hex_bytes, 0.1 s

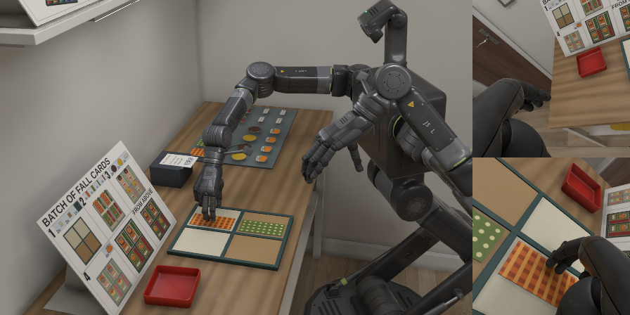R -90 888 1342, 1 100 4, -28 4 -96, 65, tips 15 7 124, 24 87 126, 6 87 125, -10 40 66, -21 39 60. L 191 558 987, 0 100 0, 98 0 18, 96, tips 15 12 123, 21 -106 124, 4 -106 125, -13 -107 122, -28 -104 102. Base. Camera 1725, -1 47 88, 100 3 0

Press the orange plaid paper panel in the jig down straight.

8047F583C80080080052F800800800800800800800800800800800800800800800800800800800800800000800800800800800800800800800800800800800800800800800800
